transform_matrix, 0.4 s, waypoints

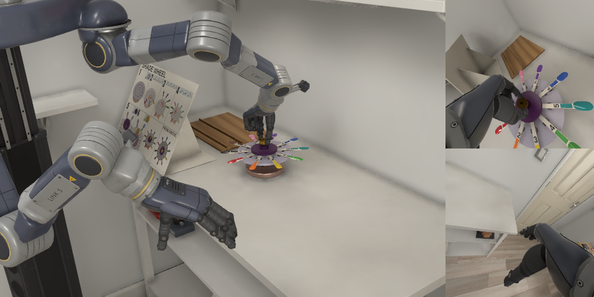R 568 -68 1009, 1 13 -99, 77 63 9, 96, tips 15 -12 123, 21 106 124, 4 106 125, -13 107 122, -28 104 102. L 301 560 904, 0 0 -100, 89 -46 0, 12, tips 16 -28 125, 16 -66 126, 7 -44 70, -10 -42 62, -22 -41 56. Base. Camera 1067 -600 1496, -57 71 -41, 80 60 -7
right matrix: -0.638 0.770 0.008 0.568 0.764 0.633 0.126 -0.068 0.092 0.087 -0.992 1.009; gripper: 0.096; thumb: 0.015 -0.012 0.123; index: 0.021 0.106 0.124; middle: 0.004 0.106 0.125; ring: -0.013 0.107 0.122; little: -0.028 0.104 0.102
left matrix: 0.459 0.888 -0.001 0.301 0.888 -0.459 -0.002 0.560 -0.002 0.000 -1.000 0.904; gripper: 0.012; thumb: 0.016 -0.028 0.125; index: 0.016 -0.066 0.126; middle: 0.007 -0.044 0.070; ring: -0.010 -0.042 0.062; little: -0.022 -0.041 0.056
base: 0.000 0.000 0.000

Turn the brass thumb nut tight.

right matrix: -0.638 0.770 0.009 0.568 0.764 0.632 0.127 -0.069 0.092 0.088 -0.992 1.009
left matrix: 0.460 0.888 -0.001 0.301 0.888 -0.460 -0.003 0.559 -0.003 0.000 -1.000 0.903; gripper: 0.000; thumb: 0.008 -0.043 0.123; index: 0.024 -0.052 0.123
